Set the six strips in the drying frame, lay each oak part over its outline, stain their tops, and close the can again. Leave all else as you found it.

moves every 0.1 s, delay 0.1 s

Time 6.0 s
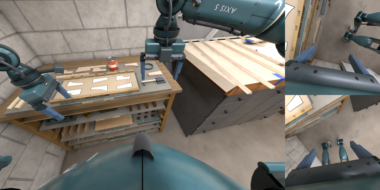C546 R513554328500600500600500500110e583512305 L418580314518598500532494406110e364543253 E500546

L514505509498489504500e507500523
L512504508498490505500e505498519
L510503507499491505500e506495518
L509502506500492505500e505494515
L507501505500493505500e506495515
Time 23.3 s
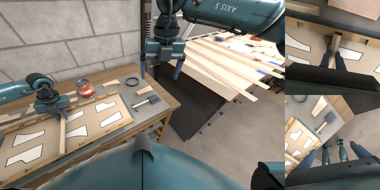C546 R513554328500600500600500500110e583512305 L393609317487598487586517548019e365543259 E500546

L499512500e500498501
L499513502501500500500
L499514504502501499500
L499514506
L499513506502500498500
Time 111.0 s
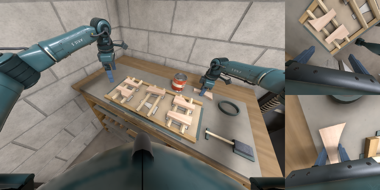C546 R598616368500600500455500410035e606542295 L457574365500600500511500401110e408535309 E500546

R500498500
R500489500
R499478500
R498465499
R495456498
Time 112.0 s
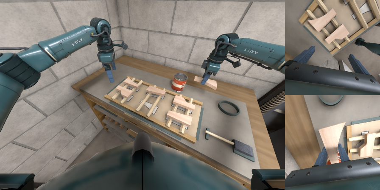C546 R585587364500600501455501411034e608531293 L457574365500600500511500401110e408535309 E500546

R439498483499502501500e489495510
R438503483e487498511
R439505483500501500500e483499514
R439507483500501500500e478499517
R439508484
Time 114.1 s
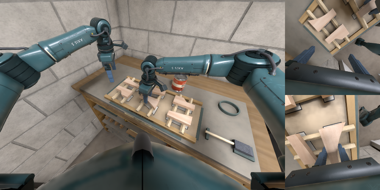C546 R505604343500600500449500414034e572534313 L457574365500600500511500401110e408535309 E500546

R501510500500502500500
R500507500
R500504500500501500513
R500503500
hold
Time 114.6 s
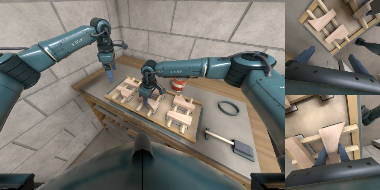C546 R505608343500600500446500416040e572536313 L457574365500600500511500401110e408535309 E500546

hold
R500498500
R500490500
R501480501500499500540
R508471506500496500540
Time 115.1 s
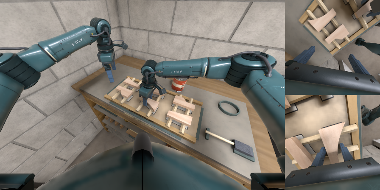C546 R505607343500600500446500416047e572535313 L457574365500600500511500401110e408535309 E500546

R518467513500493500540
R531471523500489500540
R541476530500485500539
R546480533500483500500
R547483535500482499500
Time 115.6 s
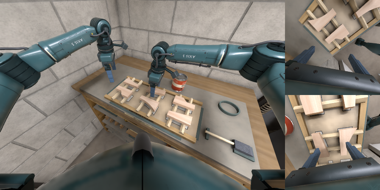C546 R518591352500600500461500408089e580529310 L457574365500600500511500401110e408535309 E500546

R547485535500481499500
R547484535500481500500
R548484535500482500500
R547485534500482499500
R542488531501484499500
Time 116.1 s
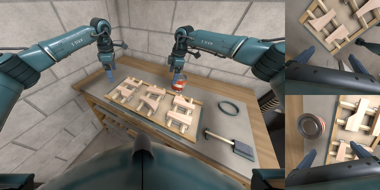C546 R544582371500600500495500400110e585528308 L457574365500600500511500401110e408535309 E500546

R535492526501486499500
R523499517500491499500
R511505509500495500500
R504506504
R502503502
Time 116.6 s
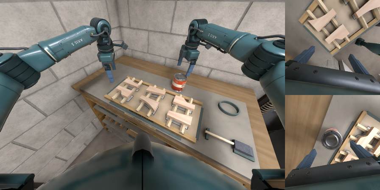C546 R561580383500600499516499401110e579528310 L457574365500600500511500401110e408535309 E500546

R500501501
hold
hold
hold
R500509500
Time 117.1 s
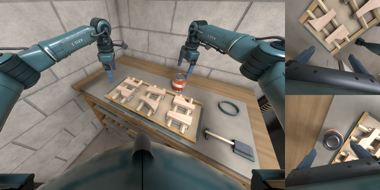C546 R561580383500600500516500401110e579529311 L457574365500600500511500401110e408535309 E500546

R501518500
R501525500
R501528501501499500500
R500530501
R500528500
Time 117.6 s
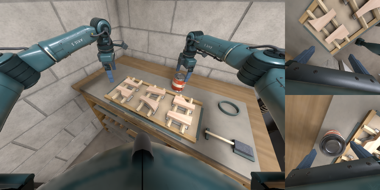C546 R561592384500600500517500401110e580533311 L457574365500600500511500401110e408535309 E500546

R500522500
R500517500
R500511500
R500505500500500500460
R500501500500500500460
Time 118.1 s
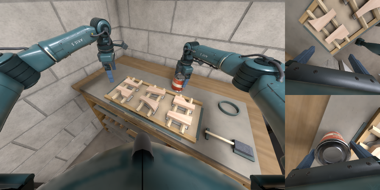C546 R561602383500600500517500402110e580539311 L457574365500600500511500401110e408535309 E500546

R500500500500500500460
R500500500500500500460
R500500500500500500460
R500500500500500500460
R500498500500500500490
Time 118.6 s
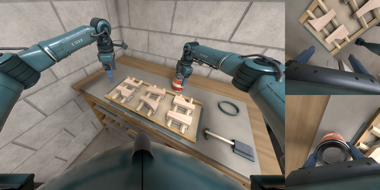C546 R562602383500600500517500402085e580539311 L457574365500600500511500401110e408535309 E500546

R500491500500500500490
R499481499500500500490
R494473492501498500500
R489470483501495500500
R483468472500492500500e525479487
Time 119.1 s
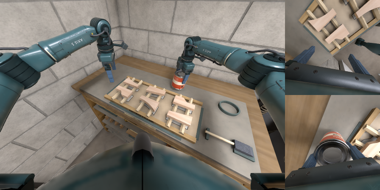C546 R560594381500600501520501402085e582536310 L457574365500600500511500401110e408535309 E500546

R476468461499489500500e525479486
R471476453499486500500e523483486
R469486451500485500500
R470498452499485500500
R472506456499486500500
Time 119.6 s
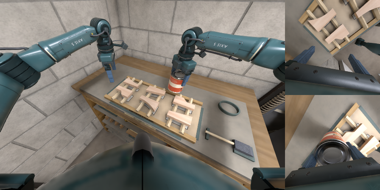C546 R545582358501600501542501409085e595527303 L457574365500600500511500401110e408535309 E500546

R479508467499490500500
R486506478500494500500
R492503489500497501500
hold
R500499500
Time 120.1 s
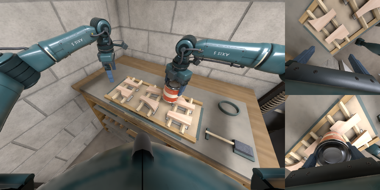C546 R537586345500600501554501416085e598527301 L457574365500600500511500401110e408535309 E500546

hold
B500500499
B499497491
B497491477
B494484461
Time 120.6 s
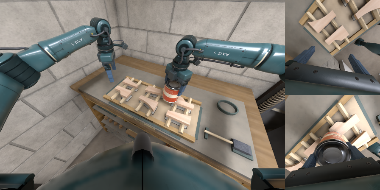C546 R537586345500600501554500416085e597528302 L457574365500600500511500401110e408535308 E500546

B491478448
R501499499500499500500 B490475438
B489473433
B489473432
B489475437
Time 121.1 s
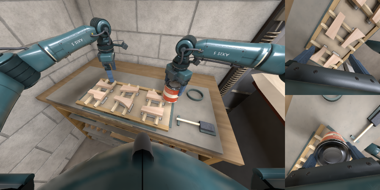C546 R537586345500600500555500416085e594528304 L457574365500600500511500401110e404535307 E500546

B491479446
B493483457
B496489472
B498495488
hold
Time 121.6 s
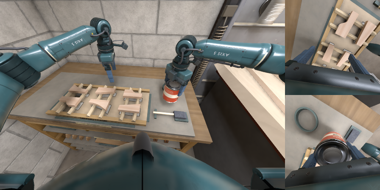C546 R537586345500600501555501416085e597528302 L457574365499600500511500401110e407535309 E500546

hold
hold
hold
hold
hold
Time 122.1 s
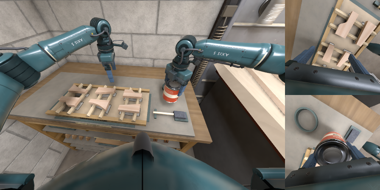C546 R537586345500600500555500416085e598528301 L457574365500600500511500401110e408535309 E500546

R502504501
R505510501
R505516501500501500500
R504518501
R502516501
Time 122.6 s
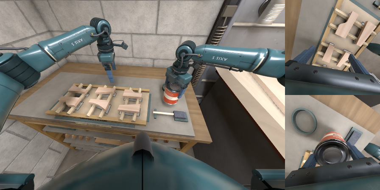C546 R539592345500600500554500416085e599530301 L457574365500600500511500401110e408535309 E500546

R501511500
R500506500
R500502500
hold
hold
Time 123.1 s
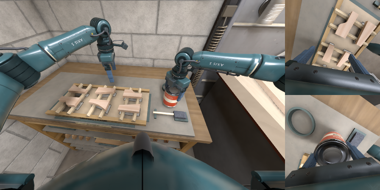C546 R539597346500600500554500416085e599533301 L457574365500600500511500401110e408535309 E500546

R500504500499500501500
R500509500
R500511500
R500510499
R499506499
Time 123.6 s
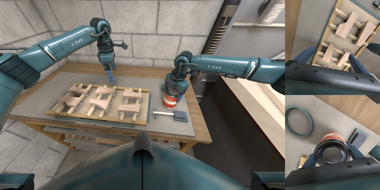C546 R539601346499600500554500416085e599534301 L457574365500600500511500401110e408535309 E500546

R499503500500500500521 L502500499500500499500
L510503498501501495500
L521508496501502490500
L537514492501503482500
L550517489502504476500
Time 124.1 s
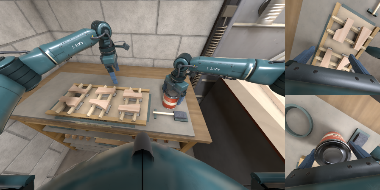C546 R539602346499600500554500416106e598535301 L464577364511599501508500400110e408537309 E500546

L557519486502505472500
R500499500 L560520485501506470500
R501491500 L562520485500506469500
R501481500 L562518485500506469500
R500471500 L561517485499506469500
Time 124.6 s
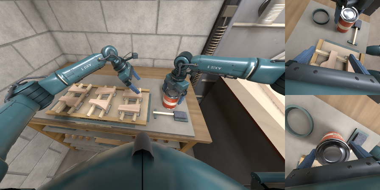C546 R539599346499600500554500416106e599535301 L496588356561579499498500400110e407556306 E500546

R500464500 L559518484498506469500
R500464500500502500500 L550517487498504473500
R500468500500505500460 L541516489499503479500
R500477500500511500500e498485499 L526515493499502487500
R500487500500519500500e499490499 L513513496499501493500
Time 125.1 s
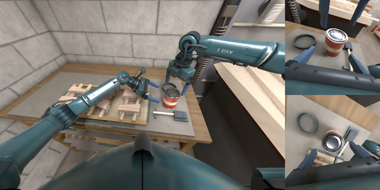C546 R539582346499600500549500413101e599528300 L523597348590542489488500401110e419579300 E500546

R500492500499527500500e498493500 L505508499
R500494500499532500500e499496500 L502504499500500499500
R500496500500530500500e499496500
R500499500500525500500e501499499
R500504500500517500500
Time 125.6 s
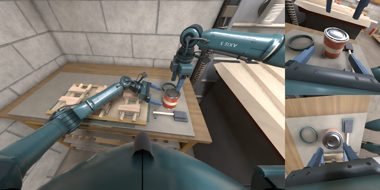C546 R539578346499600500500500400066e599524300 L525600348592537489488500401110e423583299 E500546

R500509500500508500500
R500508500500503500500
hold
hold
R500500500500500500500
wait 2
L506502499
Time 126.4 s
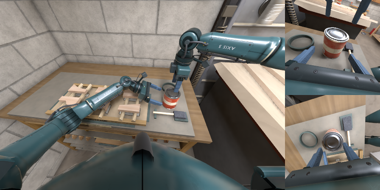C546 R539581346499600499488499401066e599525300 L525600348592538489488500401110e423583299 E500546

L514505498
L520508496500501500500
L523509495
L524509496
L523509497
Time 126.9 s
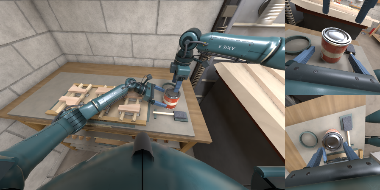C546 R539581346499600499488499401066e599525300 L533603346592538488487500401110e429584299 E500546

L519508498
R500502500 L515506499500500500460
R500509500 L508503499501500499460
R500516499 L502501499501500500460
R500518499500500499500 L500500500500499500460
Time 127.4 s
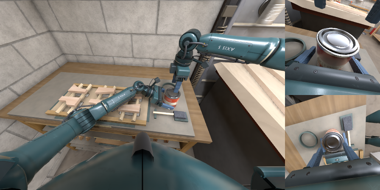C546 R539582346499600500488500401066e599525300 L542606345592537488487500401100e437585299 E500546

R500518499 L500500500500500500460
R499514500 L500500500500500500460
R500510500 L500500500500500500490
R500507500 L500500500500500500490
R500507500 L500500500500500500490
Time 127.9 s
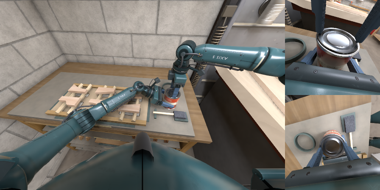C546 R539591345500600500488500401066e599529301 L542606345592537489487501401085e437585299 E500546

hold
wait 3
R499502500 L500504500
R498498501500500500526 L500507499499500501500
R498497501
hold
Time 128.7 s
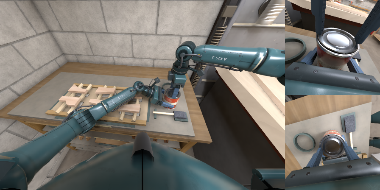C546 R539591346500600499488499401071e598529301 L542606345592537489487501401085e437585300 E500546

hold
hold
hold
hold
R500503500
R500506501
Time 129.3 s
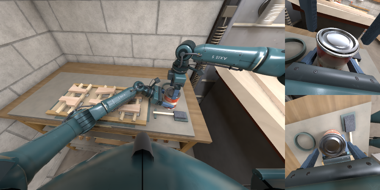C546 R539590346500600500488500401092e598529301 L542606345592537489487501401085e437585300 E500546

R501506501
R501503500500500500460
R500501500500500500460
R500501500500500500460
R500501501500500500460
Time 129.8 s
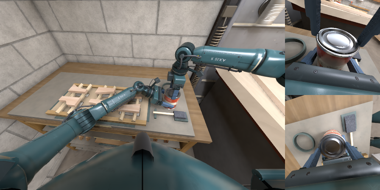C546 R539592346500600500488500401080e598530301 L542606345592537489487501401085e437585300 E500546

R500500500500500500490
R500498499500500500490
R500495497500500500490
R499493493
R498492490 L499508501499499501500
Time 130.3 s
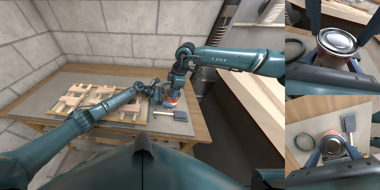C546 R539592345501600500487500401079e599530301 L543606344592537488487501401085e437585299 E500546

R497490488
R498494489
R499494493
R499491495e502491497
R500487497e502491497
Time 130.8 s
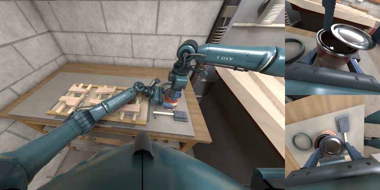C546 R538587340500600500488500401079e600528300 L543606345592536488487500401085e437585299 E500546

R500485498e501493498
R500485499
R500486501
R500492501
hold
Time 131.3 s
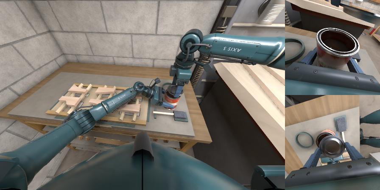C546 R538579339500600500488500401079e601524299 L543606345592536488487500401085e437585299 E500546

hold
hold
hold
R501502502
hold
hold
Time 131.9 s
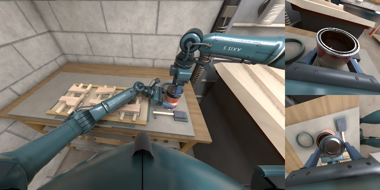C546 R538580339500600500488500401079e601524299 L543606345592536488487500401085e437585299 E500546

hold
R507500508500503500500 L498504503
R516500516500506500500 L498501503499499501525
R528504526500511501500
R538508535500516500500
R545510540500518500500 L500500500500500501500
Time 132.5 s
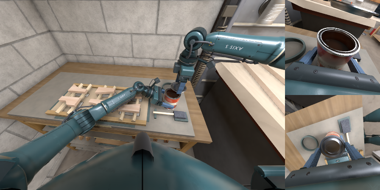C546 R545580345500600500478500402079e602525297 L542606345592537488488500401094e437585299 E500546

R547510542500519500500
R546510542501518500500
R542510539501517500500 L498499500
R532508530501513500500 L490496501
R522505520501509500500 L480492503
